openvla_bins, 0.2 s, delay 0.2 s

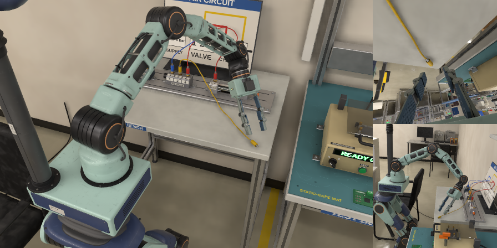R 248 10 1283, 26 96 -1, 93 -25 28, 48. Camera 911, -1 -76 -65

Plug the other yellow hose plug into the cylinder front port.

128 128 128 127 128 128 88
